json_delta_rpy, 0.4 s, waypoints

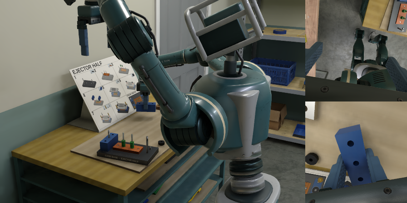R 573 -392 77, 0 0 -100, -45 89 0, 33. L 348 230 496, 0 0 -100, 0 -100 0, 110. Base. Camera -332 1073 713, 48 -81 -34, -86 -51 0

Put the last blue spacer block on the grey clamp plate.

{"right": {"position": {"x": -40.0, "y": 63.8, "z": 46.2}, "rotation": {"roll": 0.3, "pitch": 0.0, "yaw": 15.9}, "grip": 0.21}, "left": {"position": {"x": -0.3, "y": 0.1, "z": 0.0}}}
